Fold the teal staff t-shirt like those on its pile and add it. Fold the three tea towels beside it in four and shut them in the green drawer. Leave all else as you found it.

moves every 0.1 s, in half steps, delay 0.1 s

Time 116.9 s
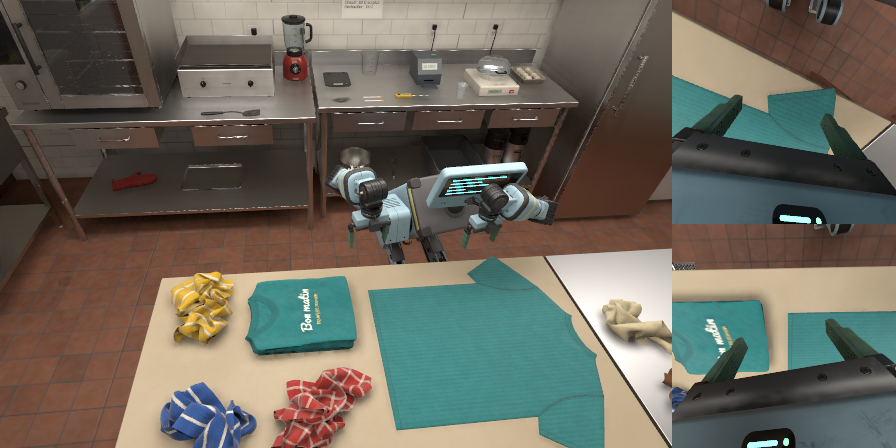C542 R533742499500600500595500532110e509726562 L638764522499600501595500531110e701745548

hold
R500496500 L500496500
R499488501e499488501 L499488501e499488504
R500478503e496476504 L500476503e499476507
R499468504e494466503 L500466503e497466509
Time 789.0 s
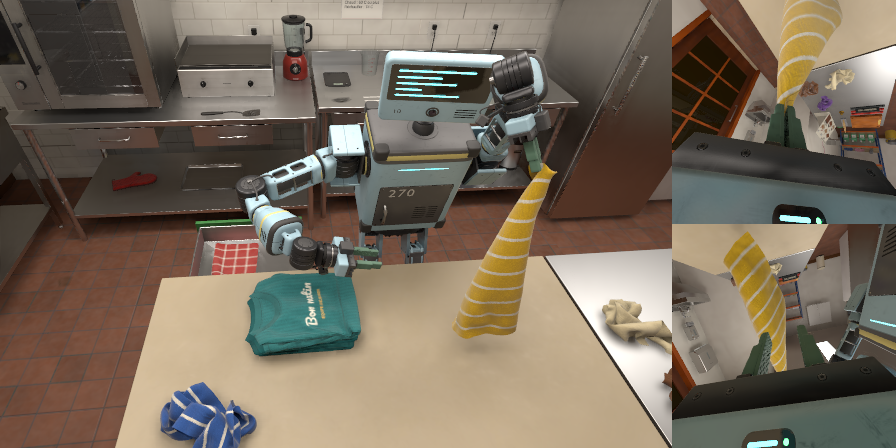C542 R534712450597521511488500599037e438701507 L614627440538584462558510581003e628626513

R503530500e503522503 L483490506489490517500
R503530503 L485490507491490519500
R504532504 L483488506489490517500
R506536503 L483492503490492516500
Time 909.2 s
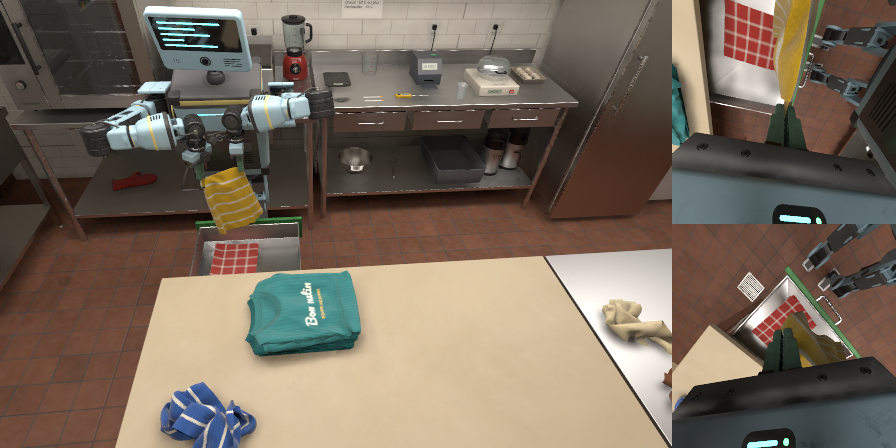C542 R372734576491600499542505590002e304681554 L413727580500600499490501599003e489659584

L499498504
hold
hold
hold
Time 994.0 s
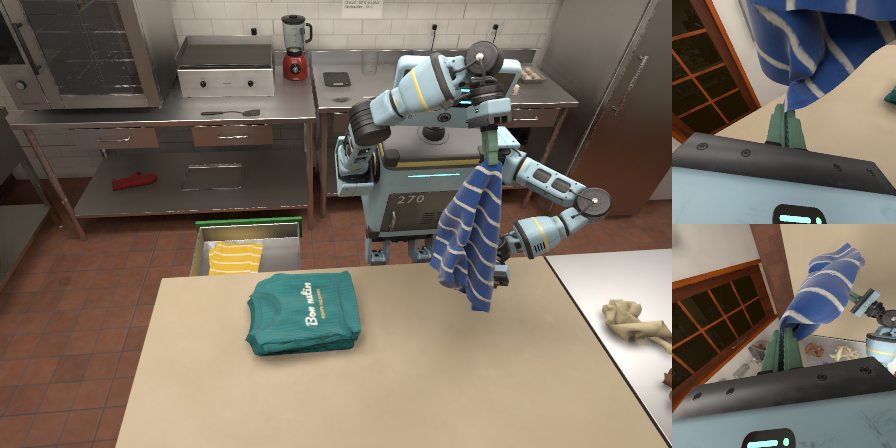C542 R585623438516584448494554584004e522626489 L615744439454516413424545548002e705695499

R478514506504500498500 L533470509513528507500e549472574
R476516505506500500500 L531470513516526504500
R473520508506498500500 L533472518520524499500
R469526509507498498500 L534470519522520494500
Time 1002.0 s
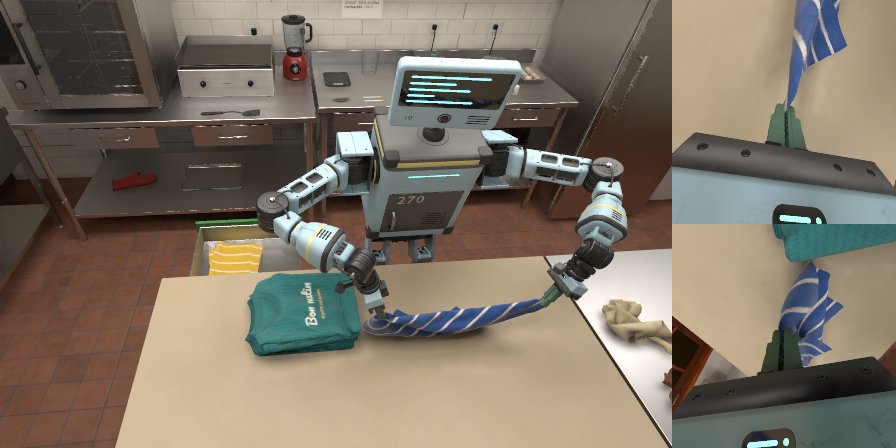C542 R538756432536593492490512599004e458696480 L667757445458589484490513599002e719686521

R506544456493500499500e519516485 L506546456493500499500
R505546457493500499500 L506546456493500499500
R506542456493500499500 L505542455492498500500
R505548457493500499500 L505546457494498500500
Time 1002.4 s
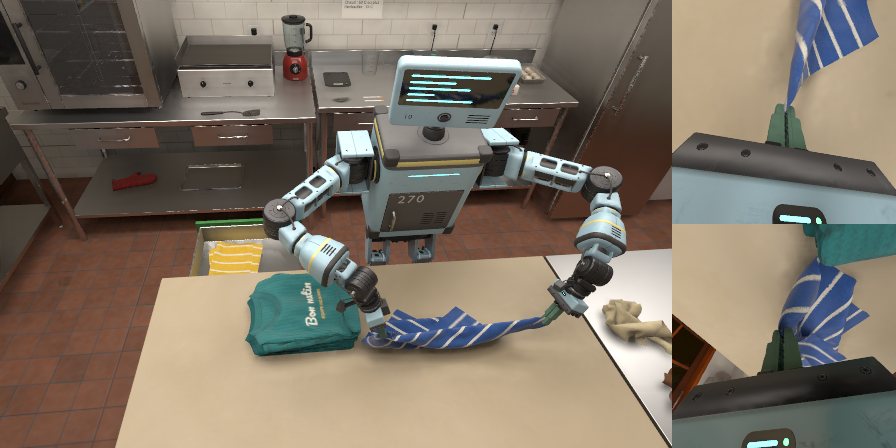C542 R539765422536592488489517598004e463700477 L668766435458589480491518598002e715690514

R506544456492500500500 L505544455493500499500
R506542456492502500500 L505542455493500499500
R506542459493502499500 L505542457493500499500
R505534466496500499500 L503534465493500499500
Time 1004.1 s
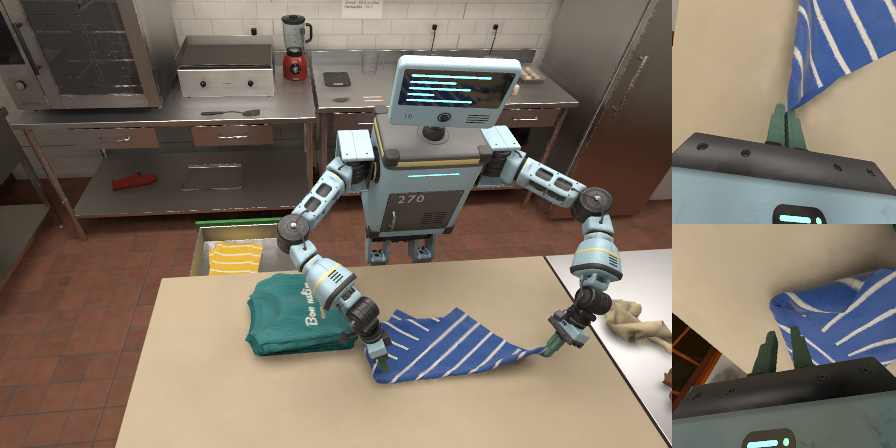C542 R541782406537591479490526596027e472709471 L669782420459587473490526596002e707701502

R500500500500500500505
R496486499500500503500
R489470497502500507508e497474494
R484454499506504511500
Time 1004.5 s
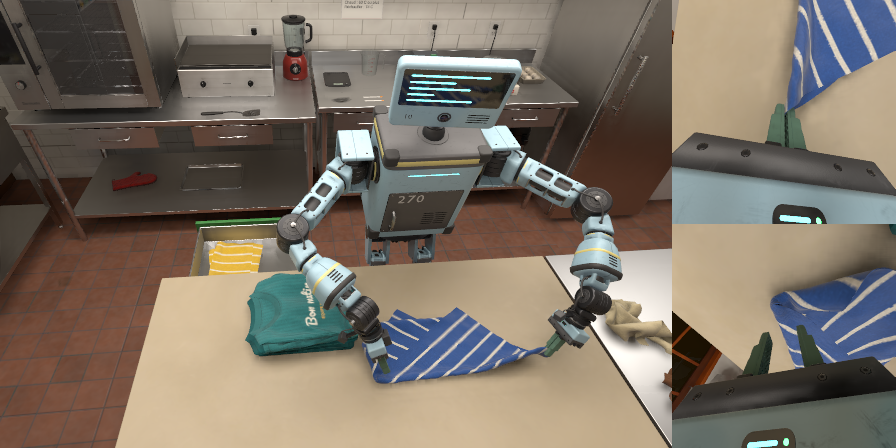C542 R540779406536591480490525596042e472708471 L669782420459587473490526596002e707701502

R486444506509510514500
R505446518510516512500
R531464535512524511500
R552478547512526508500
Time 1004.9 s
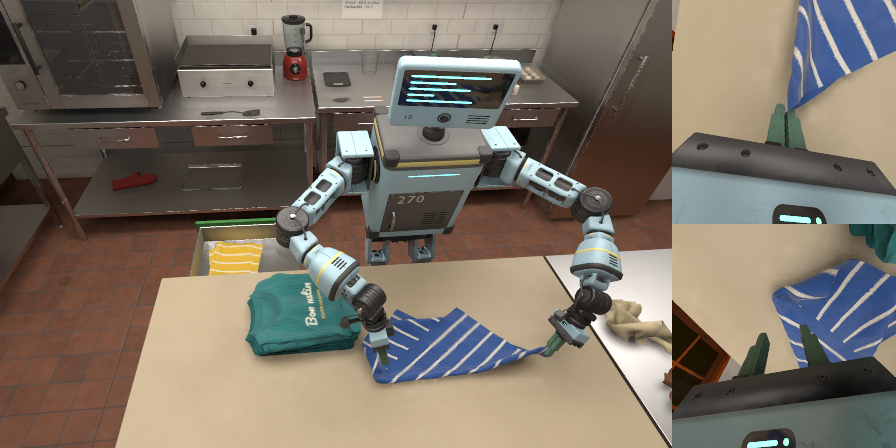C542 R540768409526595484497518598044e472701470 L669782420459587473490526596002e707701502

R564482552510524507500
R566488555510522507500e540482478
R568490556510522507500
R568492556509522505500
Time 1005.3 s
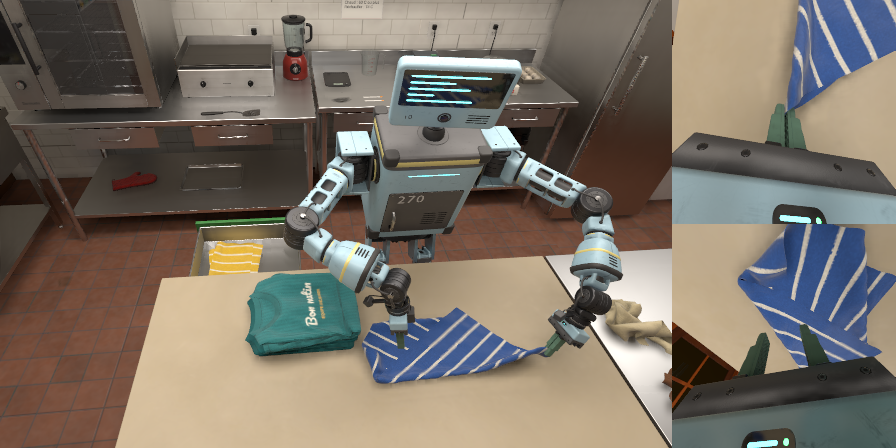C542 R554765420517598487515510598044e479697465 L669782420459587473490526596002e707701502

R568496556510522504500
R569496555509522505500
R569500555509524505500e565494479
R569506558507522504500e566496480
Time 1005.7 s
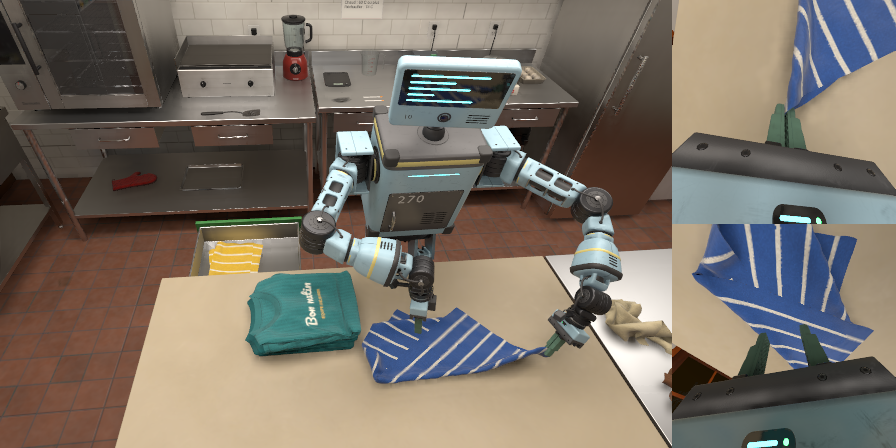C542 R569764433511599492531505595044e490696460 L669782420459587473490526596002e707701502

R569510558504520504500
R568514556504520504500
R566516555506520503500
R568520553506520503500
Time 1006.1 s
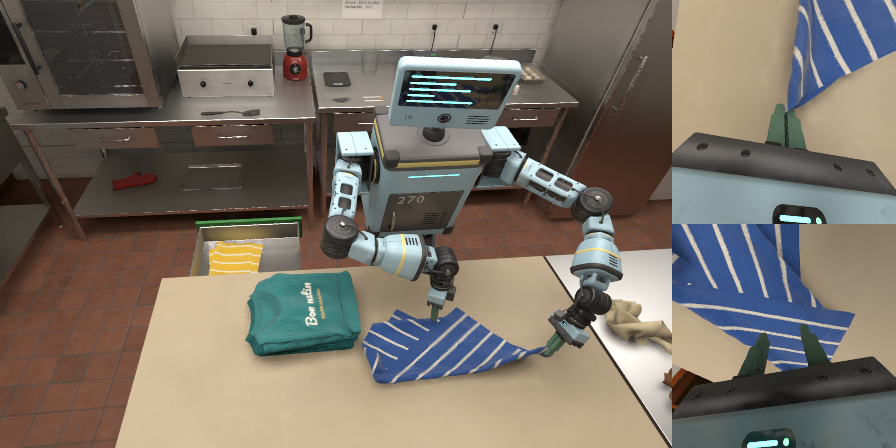C542 R585766445506600494546502589044e506697457 L669782419459587472490526596002e707701502

R568524553504520504500
R568528553504522504500e578516505
R565532554504522504500e577518509
R561542547506520503500e571528512
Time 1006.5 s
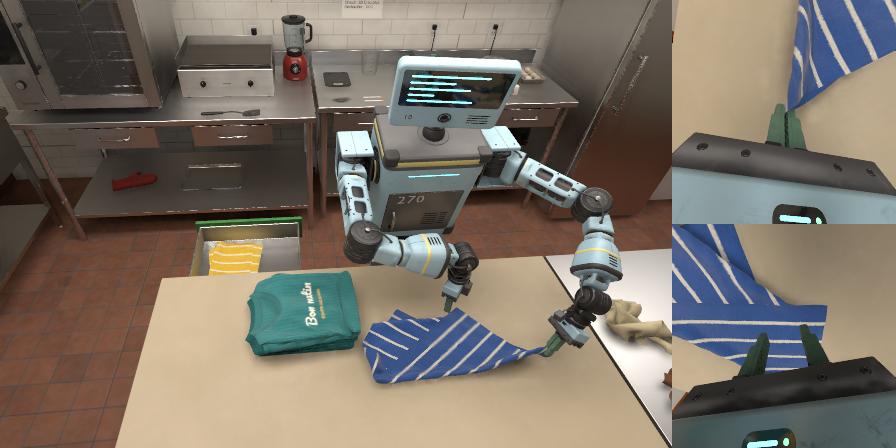C542 R600772456502600497560501580044e522701456 L669782420459587473490526596002e707701502

R555556541506520503500
R542550529501516501500
R527542518499508499500
R512528508499504499500
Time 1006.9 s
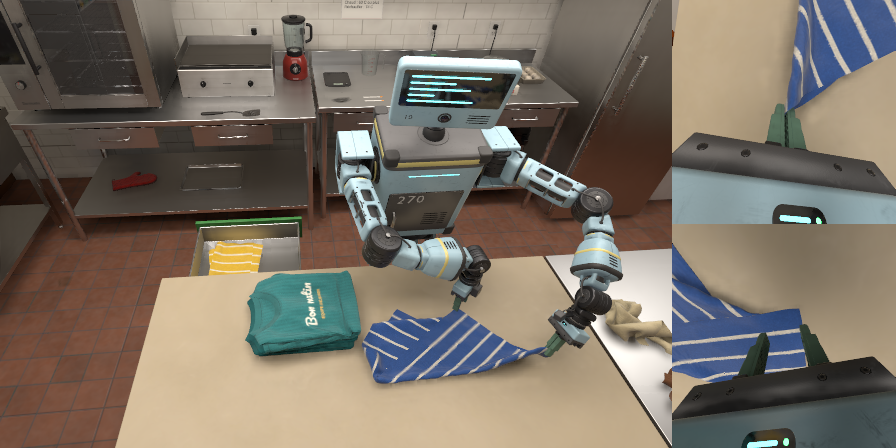C542 R611783464499600500570501572044e537708460 L669782419459587473490526596002e707701502

R503510503 L500500500
hold
R500500500
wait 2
R500500500500506500500
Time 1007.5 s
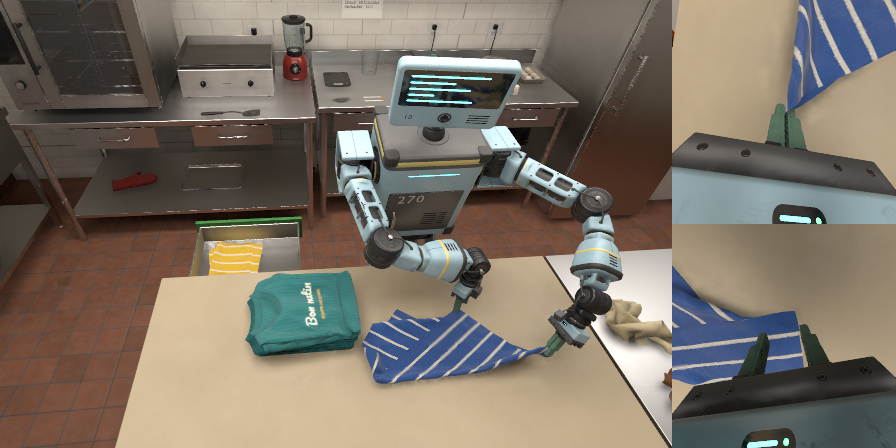C542 R612785465500600499570501571044e539711460 L669782420459587473490526596002e707701502

R501500499501512499500
R501502499501522499500
R501502499500530500500
R503502500500534500500
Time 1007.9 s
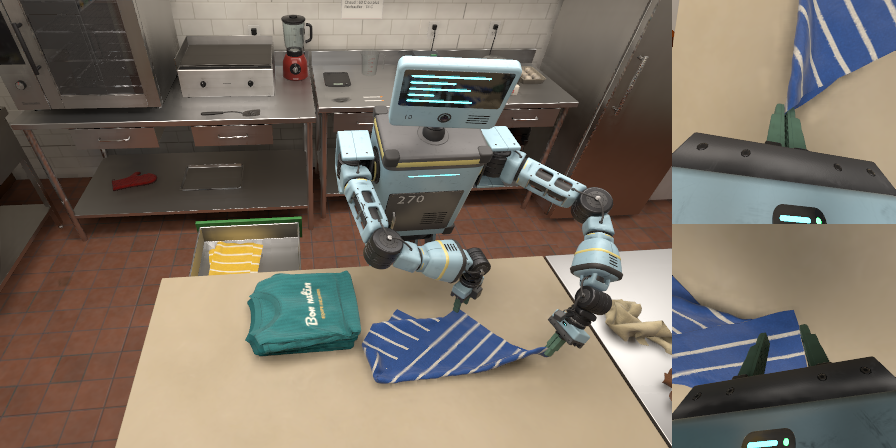C542 R612786465500600500577500564044e538711461 L669782420459587473490526596002e707701502

R503504500500536500500
R503504500500536500500e504502501
R503502500501534499500
R503502500501534499500
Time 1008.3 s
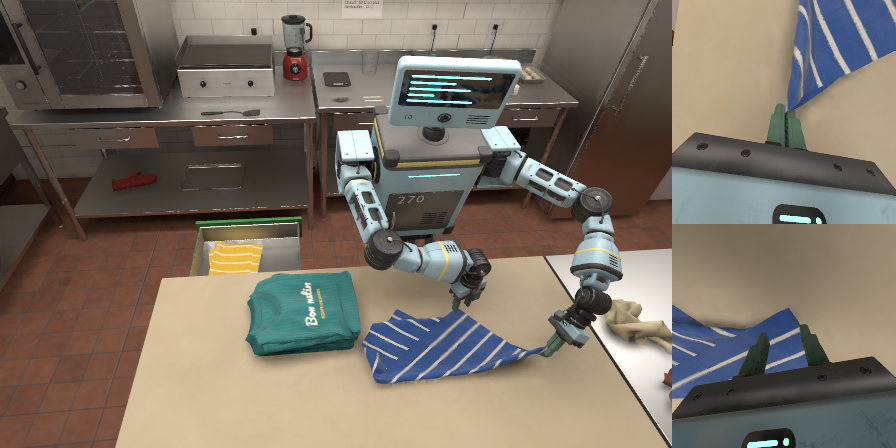C542 R612786465500600500593501538044e539713461 L669782420459587473490526596002e707701502

R503504500500534500500
R503502500500534500500
R503502500500534500500
R503502500500534500500e501502501
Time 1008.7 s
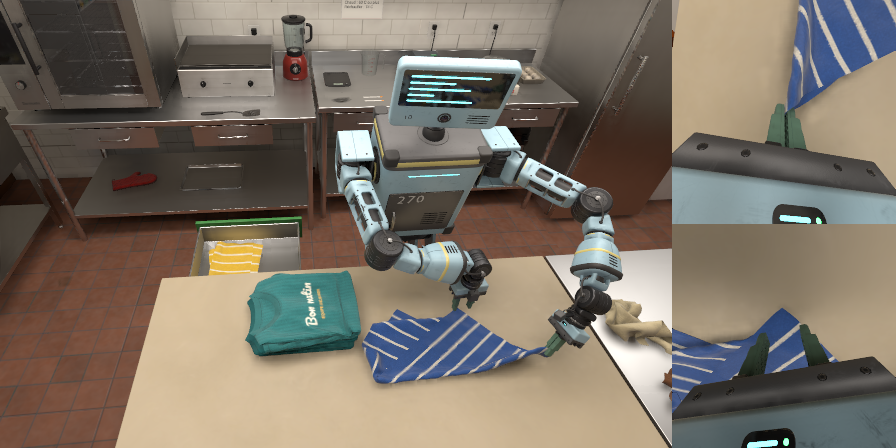C542 R613787465500600500599500516044e539714462 L669782420459587473490526596002e707701502

R503502500501536499500
R501502499501536499500
R501504499500534500500
R503504500500534500500
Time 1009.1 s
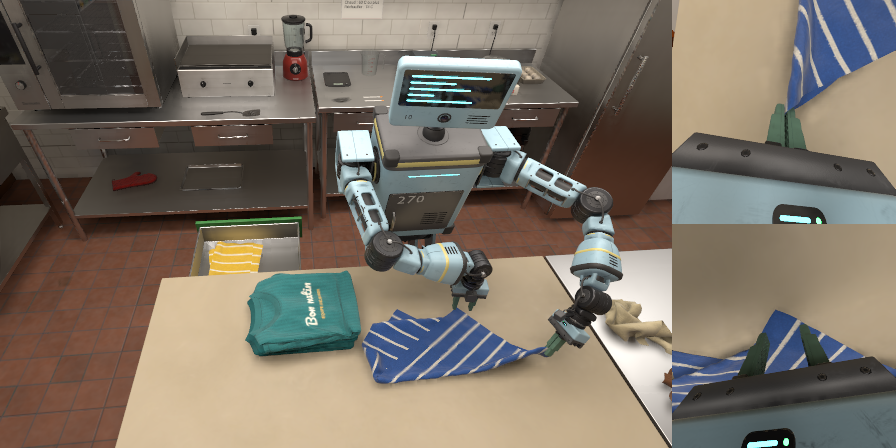C542 R613787464500600501599500488044e539716462 L669782420459587473490526596002e707701502

R504502501500534500500e503502503
R503502500500534500500
R501502499500536500500
R503504500501536499500
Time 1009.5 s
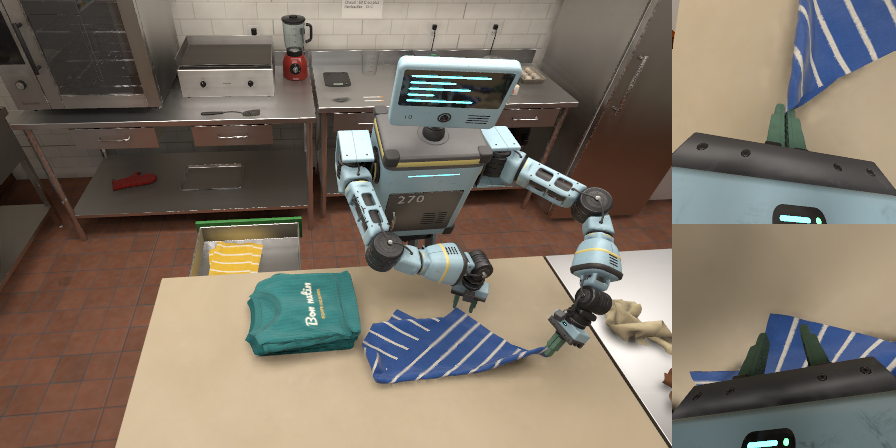C542 R614788464500600500593501463044e540717463 L669782419459587472490526596002e707701502

R503502500500534497500
R501502499500534500500
R501504499500534500500e504502501
R503502500500528500500
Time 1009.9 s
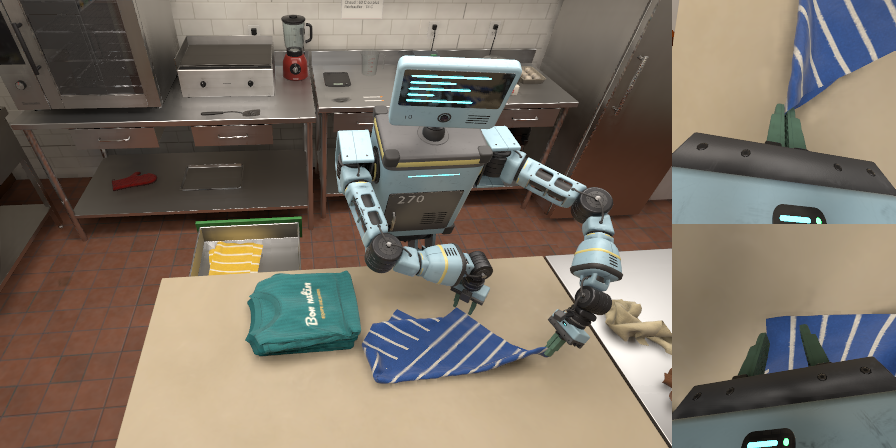C542 R614789464500600501579500439044e540719463 L669782420459587473490526596002e707701502

R503500500500522500500
R501502501500514500500
R500502500
hold
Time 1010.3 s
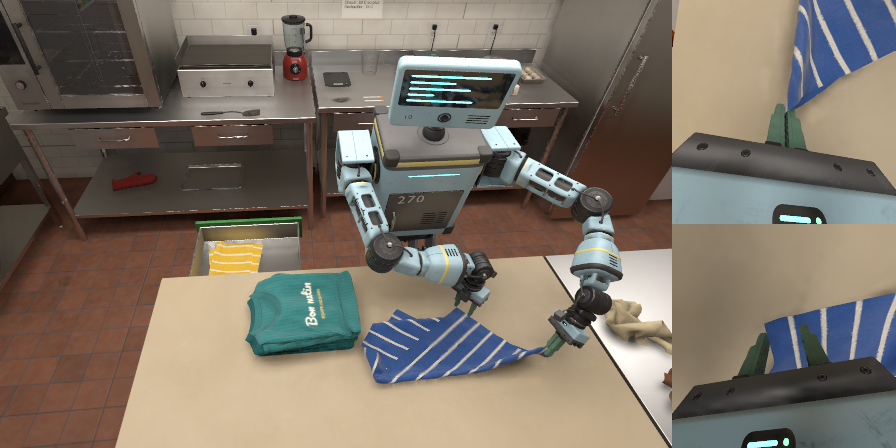C542 R615789464500600501567500426044e540719464 L669782420459587473490526596002e707701502

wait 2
R500502500
R499506499
R499510499
R499512499
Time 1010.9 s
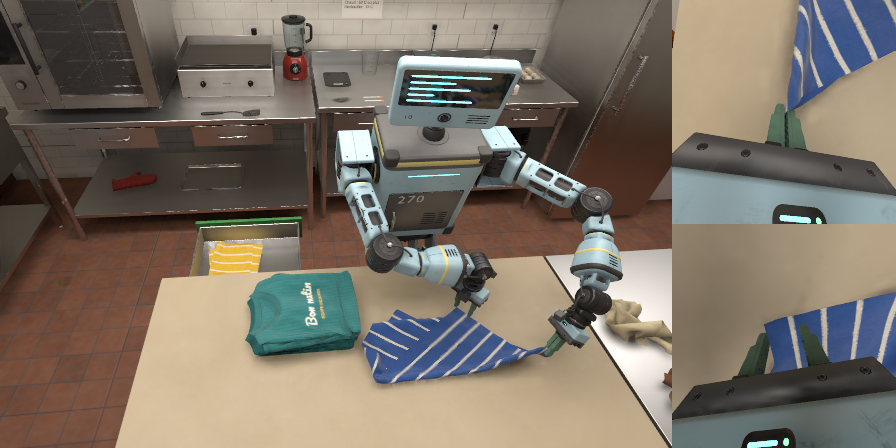C542 R615790464500600501567500426044e540720464 L669782420459587473490526596002e707701502

R500512500
R500512500
R500512500
R500512500
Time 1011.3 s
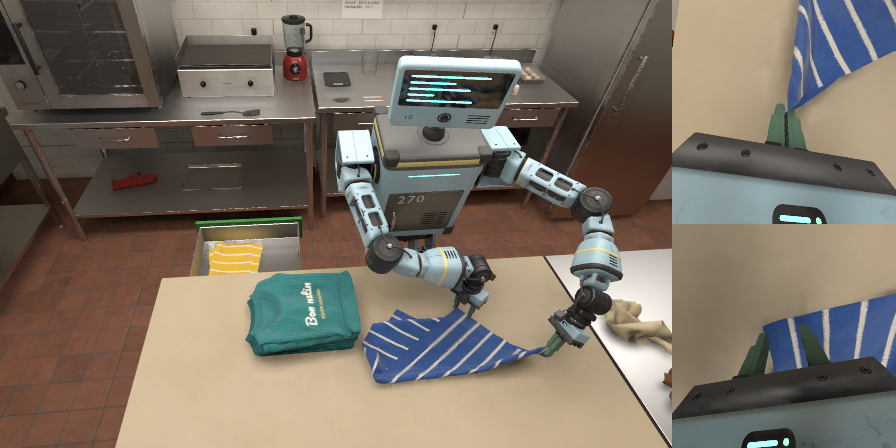C542 R615793464500600501567501426044e540722464 L669782420459587473490526596002e707701502

R500510500
R500510500
R501510499
R500512500
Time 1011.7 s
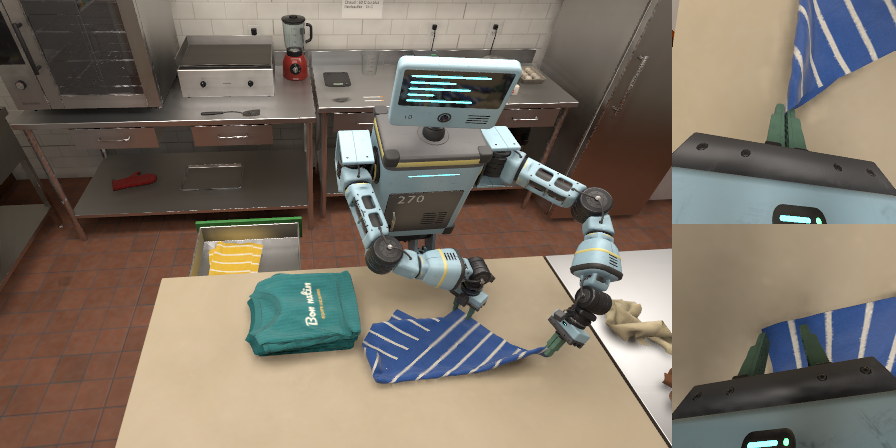C542 R615795464500600501567500426044e541722465 L669782420459587473490526596002e707701502

R501508501
R500500500
hold
hold
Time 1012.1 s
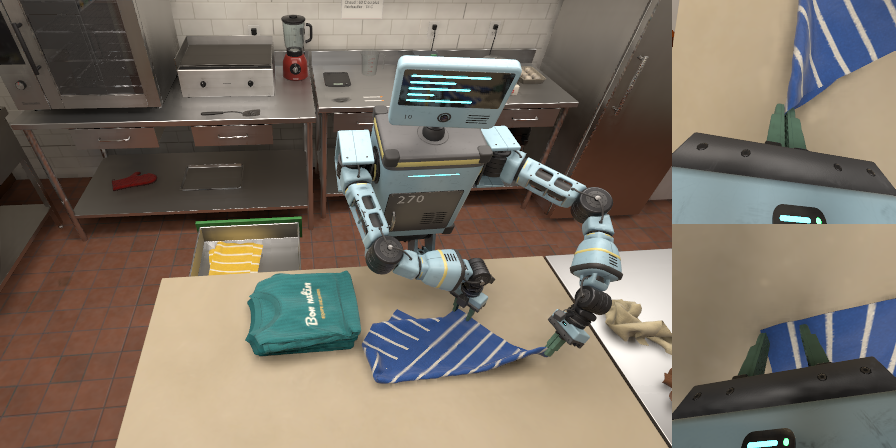C542 R615796464500600501567501426044e541723465 L669782420459587473490526596002e707701502

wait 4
R500502500
R500504500
R500506500
hold
hold
hold
R500506500499500499500
R500506500499500499493
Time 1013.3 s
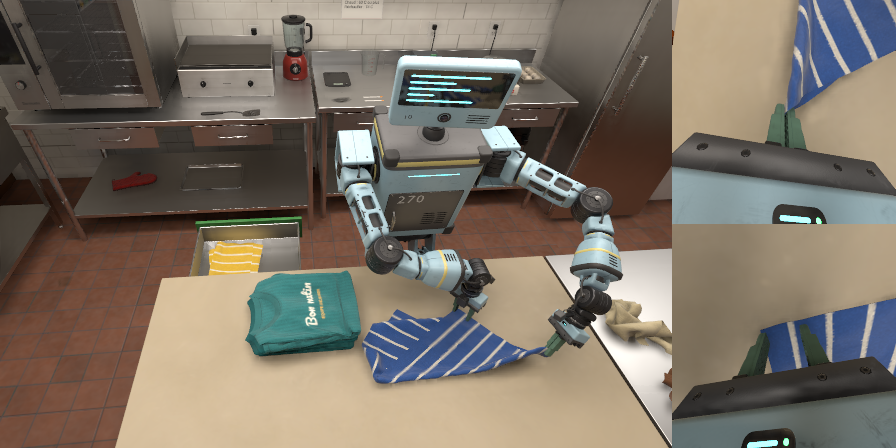C542 R615796464500600501567501426044e541723465 L669782420459587473490526596002e707701502

hold
R503506497500500500497
R504506496
R504506496499500499494
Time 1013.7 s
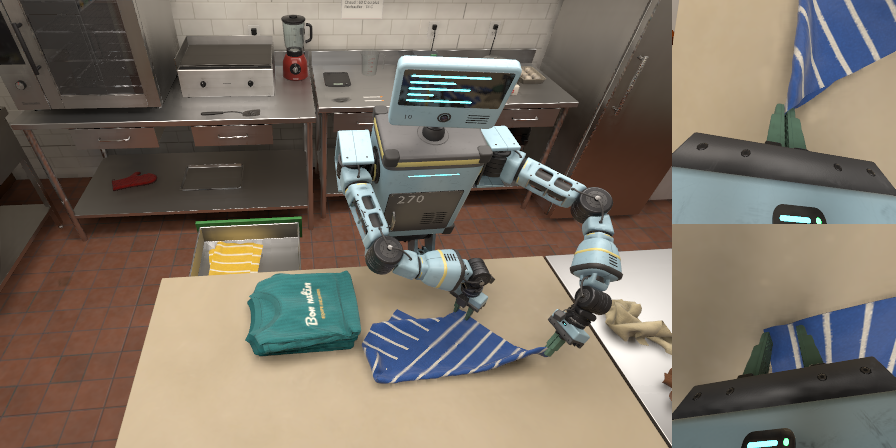C542 R615796464500600501567501426035e541723465 L669782420459587473490526596002e707701502

R504506496
R504506496500500500496
R504506496
R504506496499500499495
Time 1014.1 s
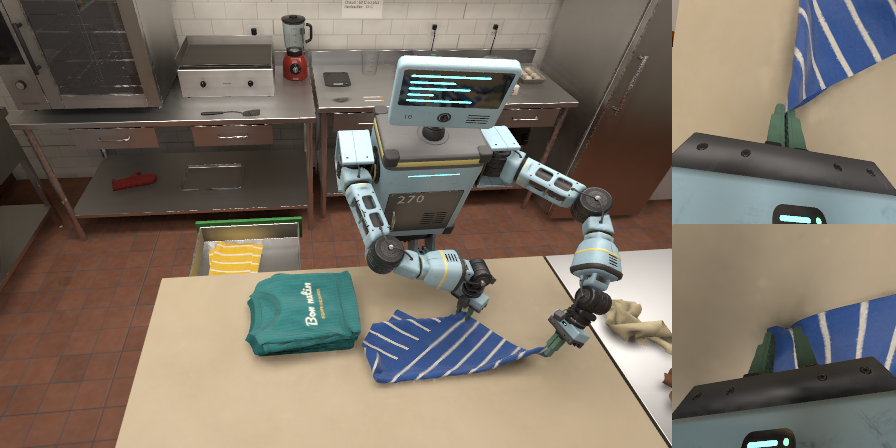C542 R616796463500600501567500426026e542723466 L669782420459587473490526596002e707701502

hold
R501508496500500500496
R503506494
R504506496500500500495
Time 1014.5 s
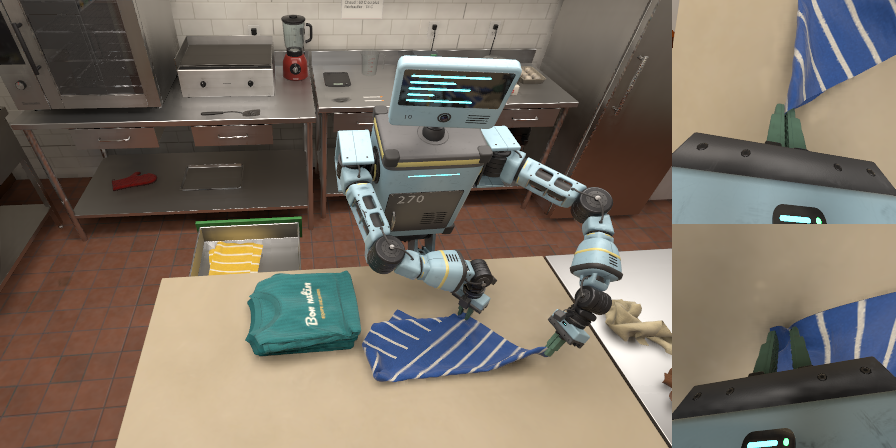C542 R616796462500600500567500426017e542723466 L669782420459587473490526596002e707701502

R504506496
R503508494499500499494
R504506493499500499494
R505508491
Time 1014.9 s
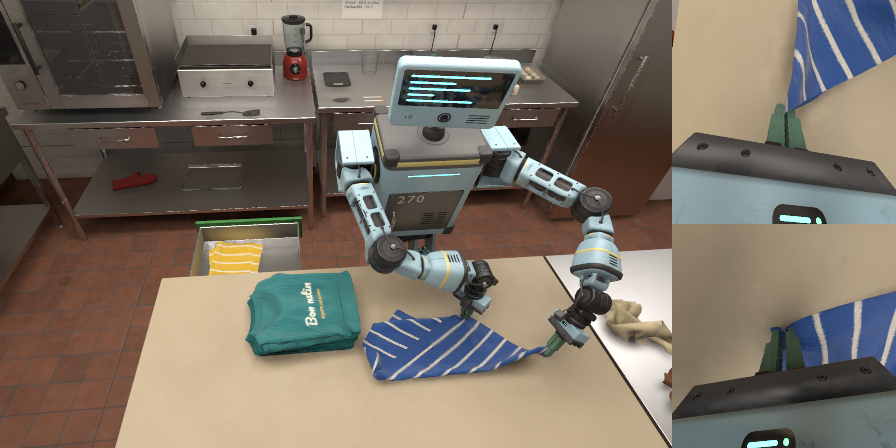C542 R617796461500600500567500426006e543723466 L669782420459587473490526596002e707701502

R507506493
R503506497
R501506499500500500490
hold
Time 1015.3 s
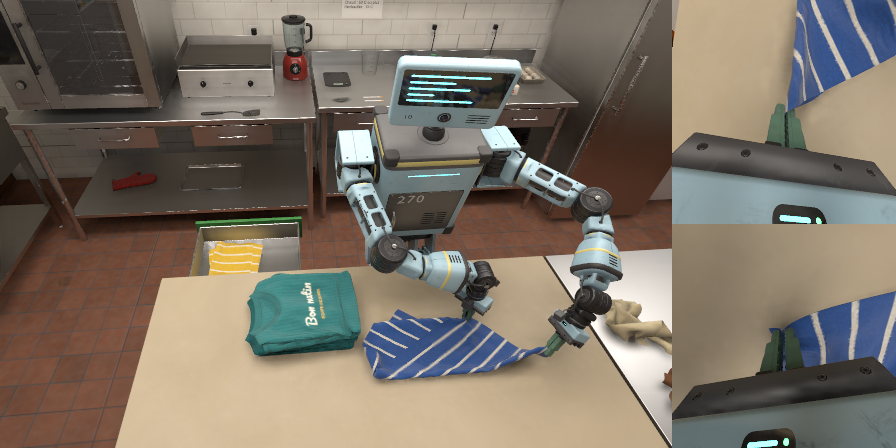C542 R618796460500600500567500426006e544723466 L669782420459587473490526596002e707701502

R499508499
hold
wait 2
R497492497 L500490500500500497500
R497474497500498500500 L500478503500498494500
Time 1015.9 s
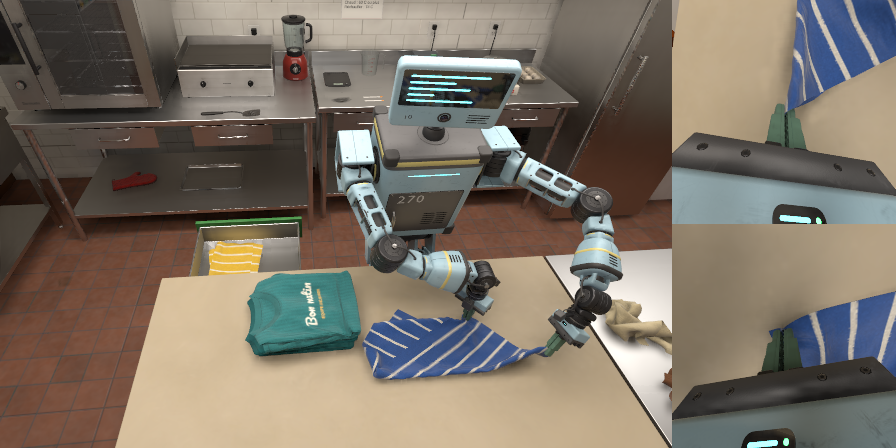C542 R618795460500600500567500426003e544723466 L669782420459587473490526596002e707701502

R494452497500496500500 L497462506500496492500
R491436497500494500500 L496454510501496490500
R487432496501490501500 L495450511503496489500
R484432493501486501500e484458482 L495452511503496489500
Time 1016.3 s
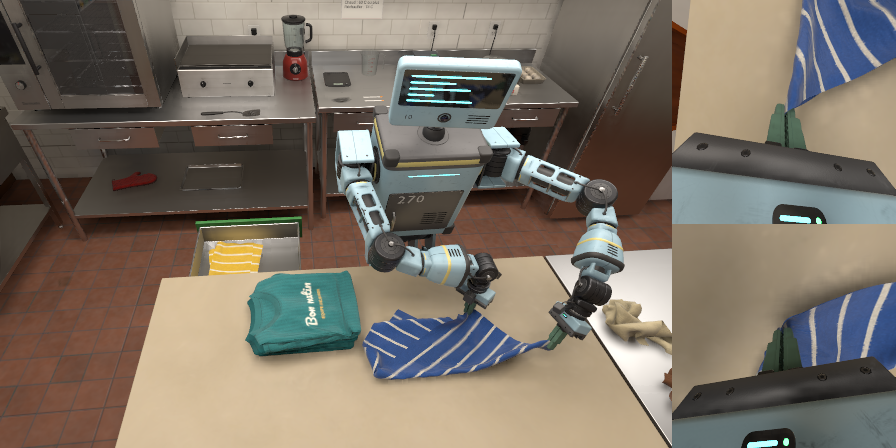C542 R617784460500600500570500429003e542719464 L669773421466590472490526596002e709694504

R480436492500484500500 L495454511500498489500
R474436489500484500500 L493456513500498489500
R471438489501484501500 L492454514500496489500
R470438488501484501500 L492454514501496490500e500460508
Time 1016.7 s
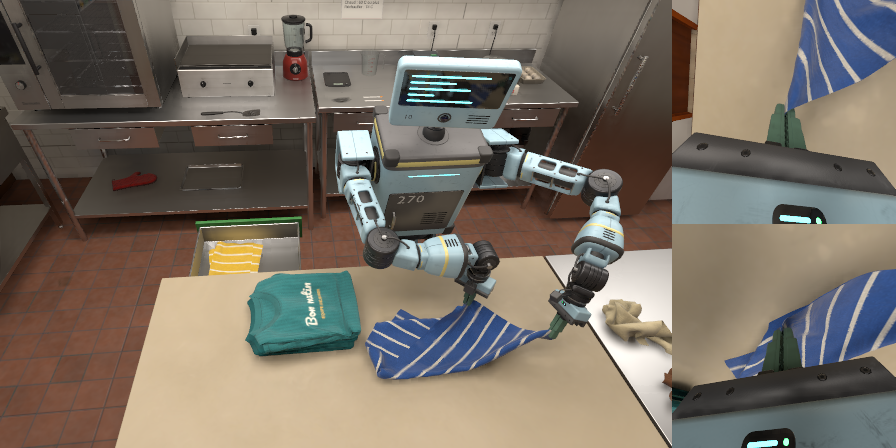C542 R612769458501600500578500438003e537710460 L667763424474592471489527596002e710686506

R470438488499484501500 L492454514501498490500
R470438488499486501500 L489452514500498489500
R469440489501486501500 L489450514500498489500
R469438489500486500500e470462491 L488446516500498492500
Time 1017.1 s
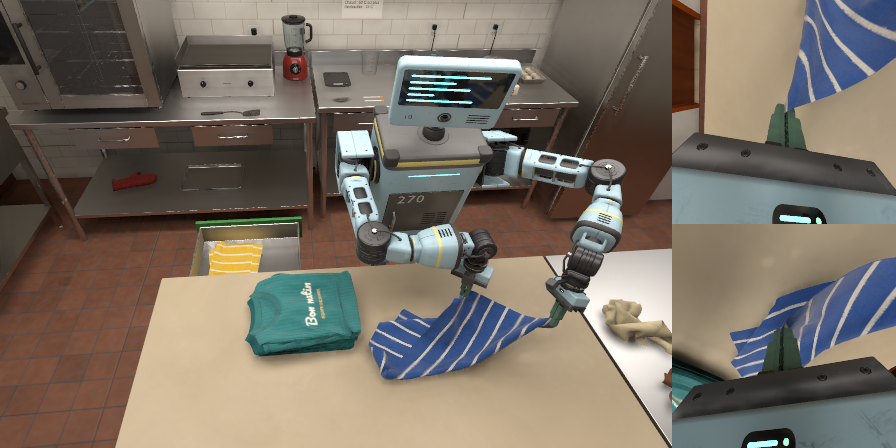C542 R605755455500600500585500447003e530703457 L665752427483594471490528595002e710678507

R470440491500486500500e470460494 L485446516500498492500
R467438491501486501500 L486446514500496492500
R467440491501486501500 L485444513498496493500
R466442492500486500500 L482444516500498492500
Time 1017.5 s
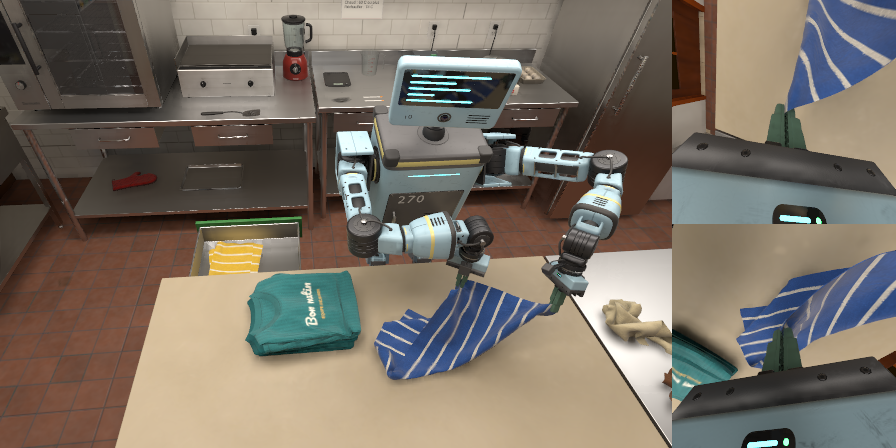C542 R598741453500600500590500457003e523694456 L662740430489595470489529595002e710671509

R466440492500486500500 L481442515498498490500e490460507
R464438491499486501500 L481440515497498492500
R466440492500488503500e473460502 L481440517500498492500
R469440492501488501500e470444505 L482442519500496492500
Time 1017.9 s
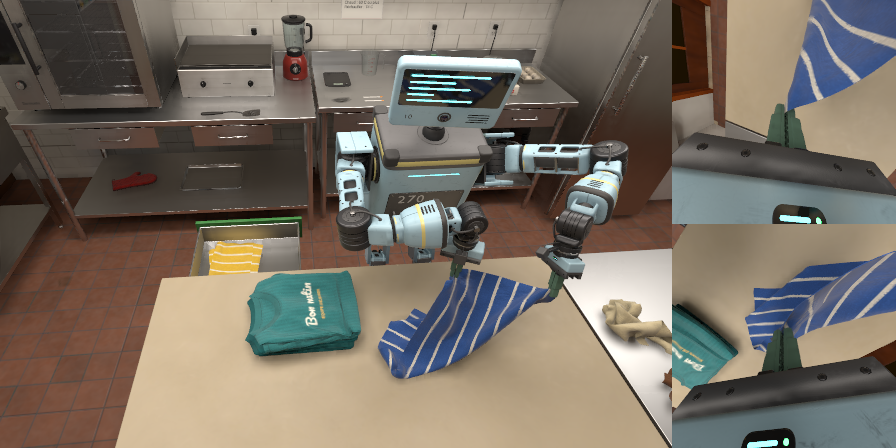C542 R590728452500600500594500467003e516688456 L658727434496595468490532594002e708664511

R469438492500486500500e470446508 L483438517497496492500
R469436495500486500500e473446511 L482434519497498492500
R472436498501486501500e476446513 L482436522500498492500
R476436496501486501500e485452513 L486438520500498492500
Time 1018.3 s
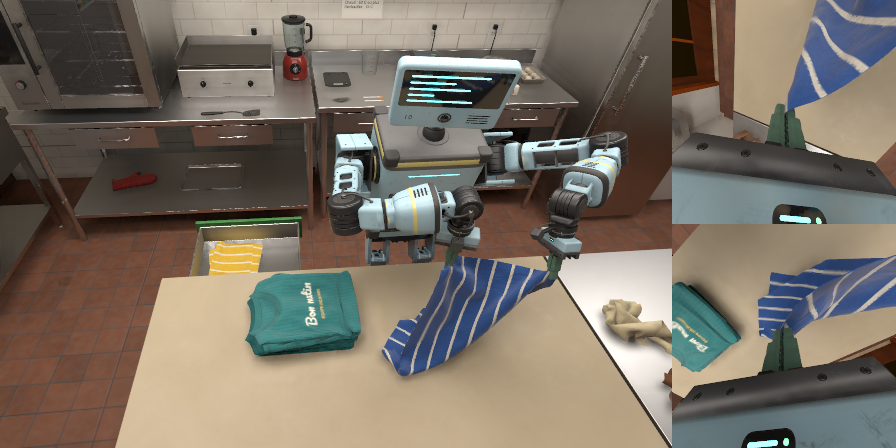C542 R584714450500600500597500477003e510676458 L654713438503594467490533594002e705656513

R479434496499486501500e483446517 L488436522498498493500
R482436499499488501500e486444520 L488436524498498493500
R480434501500490500500e488440524 L488434524497498494500e492482509
R480434501500492500500e488444524 L486434523497498494500e494486506
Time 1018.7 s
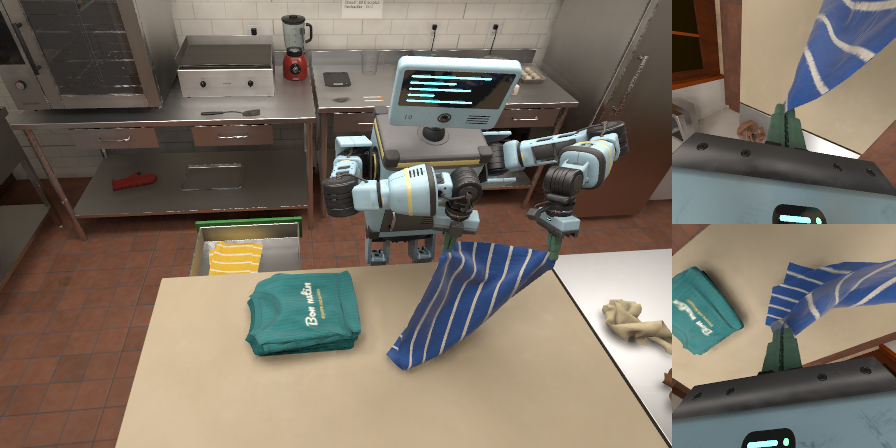C542 R579699450500600500599500487003e507664461 L651698443509593466490535593002e702649515

R482436502501492501500e491446527 L489438523498498496500e493488504
R483434503500492503500e492448528 L489434523498498496500e493490502
R483436503499492501500e492448528 L488438524498498496500
R483434506500490500500e494452530 L488436524497498494500
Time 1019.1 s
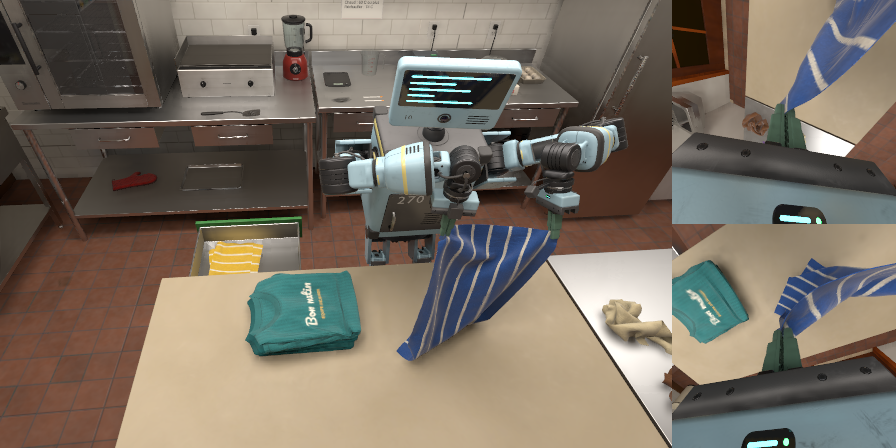C542 R575685451500600500600500493003e504652467 L649684448512593465490537592002e701647516

R483436506500490500500e495452534 L488434527497498494500e483472512
R485438505500492500500e498458531 L488436527498498496500e486478512
R486440506501492501500e505472521 L489442526498498496500e480476509
R489430509499492501500 L489430526496498496500e481468517
